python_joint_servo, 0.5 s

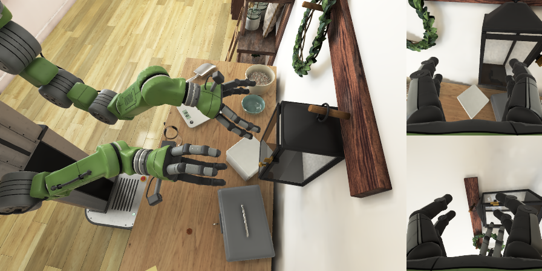R joints -19 -24 97 42 113 29 50, 706 -81 474, 98 -4 18, 18 8 -98, 79, tips 18 -48 146, 18 48 147, -18 47 146, -18 -47 147. L joints -12 21 45 69 140 79 -100, 779 116 420, 94 7 -34, 8 -100 0, 126, tips 19 73 147, 18 -74 147, -18 -74 147, -18 74 147. Torso joints 782. Camera 713 -211 874, -10 45 -89, 99 13 -4
right.servo_j([-0.328, -0.416, 1.685, 0.724, 1.981, 0.499, 0.879])
right.gripper.move(0.079)
right.move_thumb(0.018, -0.048, 0.146)
right.move_index(0.018, 0.048, 0.147)
right.move_middle(-0.018, 0.047, 0.146)
right.move_ring(-0.018, -0.047, 0.147)
left.servo_j([-0.215, 0.373, 0.780, 1.207, 2.450, 1.378, -1.737])
left.gripper.move(0.126)
left.move_thumb(0.019, 0.073, 0.147)
left.move_index(0.018, -0.074, 0.147)
left.move_middle(-0.018, -0.074, 0.147)
left.move_ring(-0.018, 0.074, 0.147)
torso.move(0.782)

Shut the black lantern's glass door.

right.servo_j([-0.327, -0.409, 1.682, 0.720, 1.981, 0.498, 0.880])
right.gripper.move(0.080)
right.move_thumb(0.018, -0.049, 0.147)
right.move_ring(-0.018, -0.048, 0.147)
left.servo_j([-0.177, 0.184, 0.888, 1.381, 2.454, 1.486, -1.829])
left.move_thumb(0.018, 0.073, 0.147)
